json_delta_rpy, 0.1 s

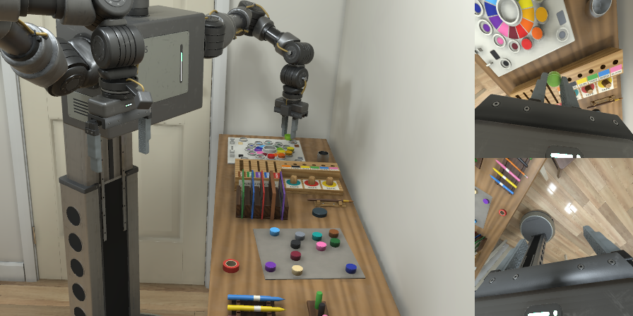R 361 -349 405, 0 0 -100, 0 -100 0, 110. L 176 604 142, 0 0 -100, 100 -2 0, 26. Base. Camera 1106 -1029 833, -53 75 -39, 81 59 5

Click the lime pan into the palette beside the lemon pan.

{"left": {"position": {"x": -13.0, "y": 19.8, "z": -1.6}, "rotation": {"roll": 0.2, "pitch": -0.1, "yaw": 0.7}, "grip": 0.00}}
